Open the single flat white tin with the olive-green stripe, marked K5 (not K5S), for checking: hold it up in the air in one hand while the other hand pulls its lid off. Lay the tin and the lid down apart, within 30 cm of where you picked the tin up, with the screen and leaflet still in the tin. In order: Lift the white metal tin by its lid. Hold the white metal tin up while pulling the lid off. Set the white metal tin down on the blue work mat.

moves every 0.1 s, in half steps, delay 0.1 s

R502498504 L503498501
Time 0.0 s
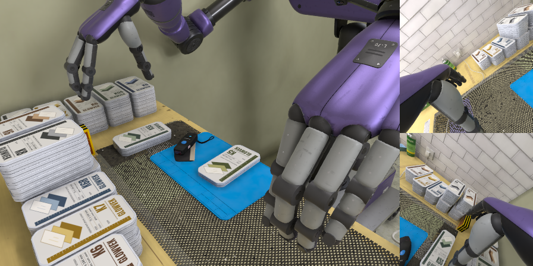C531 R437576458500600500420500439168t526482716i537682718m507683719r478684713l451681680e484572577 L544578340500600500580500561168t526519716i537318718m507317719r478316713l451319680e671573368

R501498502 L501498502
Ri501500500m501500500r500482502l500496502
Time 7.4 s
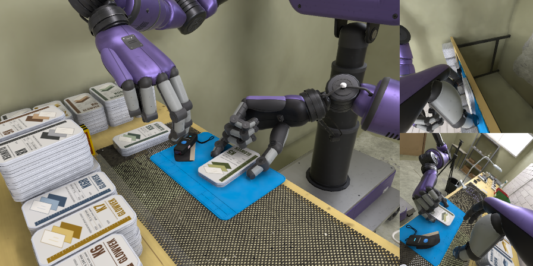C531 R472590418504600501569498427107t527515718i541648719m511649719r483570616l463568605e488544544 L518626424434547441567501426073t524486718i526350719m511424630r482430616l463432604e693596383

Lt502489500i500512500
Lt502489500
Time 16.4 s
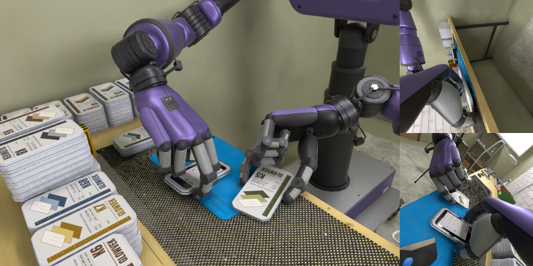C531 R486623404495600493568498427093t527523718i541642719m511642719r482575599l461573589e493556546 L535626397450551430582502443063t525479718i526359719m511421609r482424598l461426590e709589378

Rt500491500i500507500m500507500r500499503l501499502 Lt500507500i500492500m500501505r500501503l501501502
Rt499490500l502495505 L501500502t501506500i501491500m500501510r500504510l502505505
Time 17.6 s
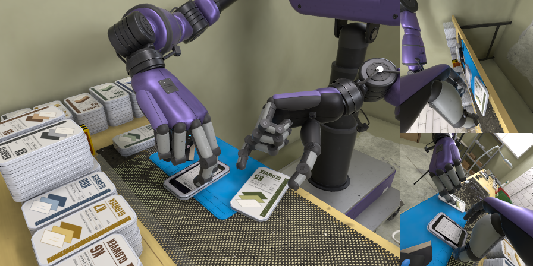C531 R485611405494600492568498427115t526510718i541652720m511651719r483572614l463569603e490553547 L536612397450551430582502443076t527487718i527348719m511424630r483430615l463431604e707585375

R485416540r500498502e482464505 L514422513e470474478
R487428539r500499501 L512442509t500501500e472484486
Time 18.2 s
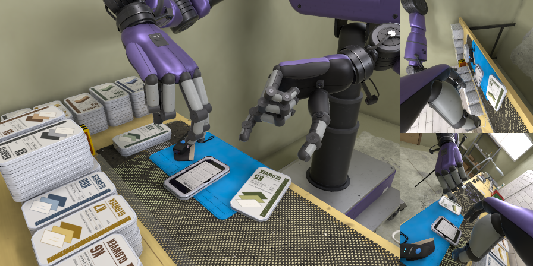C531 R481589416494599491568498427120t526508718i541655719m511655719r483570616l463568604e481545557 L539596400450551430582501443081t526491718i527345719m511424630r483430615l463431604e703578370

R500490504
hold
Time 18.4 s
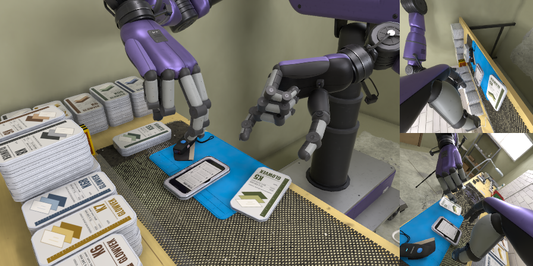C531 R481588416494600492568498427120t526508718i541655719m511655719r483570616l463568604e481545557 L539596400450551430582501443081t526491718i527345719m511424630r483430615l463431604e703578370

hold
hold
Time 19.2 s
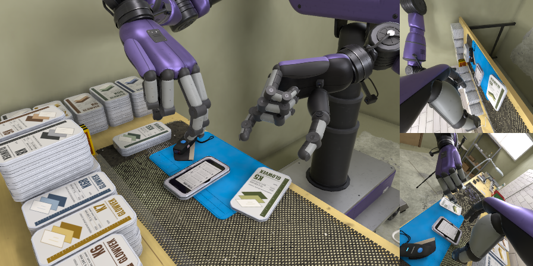C531 R481588416495600493568498427120t526508718i541655719m511655719r483570616l463568604e481544556 L539596400451551430582501443081t526491718i527345719m511424630r483430615l463431604e703579370

hold
hold
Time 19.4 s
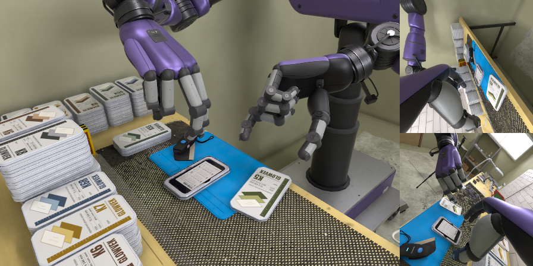C531 R481588416495600493568498427120t526508718i541655719m511655719r483570616l463568604e481544556 L539596400451551430582501443081t526491718i527345719m511424630r483430615l463431604e703579370

done
